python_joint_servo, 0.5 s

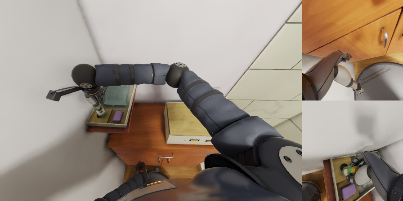R joints 86 3 -82 91 63 -85 62, 490 124 1165, -18 -7 -98, 90 40 -19, 30, tips 15 24 124, 21 69 126, 5 69 125, -13 63 121, -27 65 109. L joints 7 -4 -74 34 -27 -37 95, 241 -4 566, -26 0 -97, -97 0 26, 96, tips 15 12 123, 21 -106 124, 4 -106 125, -13 -107 122, -28 -104 102. Torso joints 854. Base. Head -19 49. Camera 124 -24 1562, 62 -21 -75, -32 -95 0
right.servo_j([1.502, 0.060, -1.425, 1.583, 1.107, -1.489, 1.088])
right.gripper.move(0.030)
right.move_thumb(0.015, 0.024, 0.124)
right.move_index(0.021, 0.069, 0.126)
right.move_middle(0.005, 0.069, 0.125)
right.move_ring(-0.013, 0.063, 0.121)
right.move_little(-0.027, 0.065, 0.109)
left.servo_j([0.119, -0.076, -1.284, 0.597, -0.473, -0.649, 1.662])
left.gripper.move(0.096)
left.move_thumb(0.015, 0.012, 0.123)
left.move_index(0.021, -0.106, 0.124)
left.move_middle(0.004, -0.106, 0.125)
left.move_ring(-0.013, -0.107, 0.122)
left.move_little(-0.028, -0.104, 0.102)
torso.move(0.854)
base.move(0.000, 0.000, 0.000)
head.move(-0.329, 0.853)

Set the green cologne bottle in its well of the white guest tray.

right.servo_j([1.488, 0.017, -1.434, 1.528, 1.089, -1.463, 1.074])
right.gripper.move(0.014)
right.move_thumb(0.017, 0.043, 0.120)
right.move_index(0.021, 0.055, 0.122)
right.move_middle(0.005, 0.061, 0.123)
right.move_ring(-0.013, 0.063, 0.122)
right.move_little(-0.028, 0.065, 0.109)
left.servo_j([0.119, -0.076, -1.284, 0.596, -0.473, -0.648, 1.663])
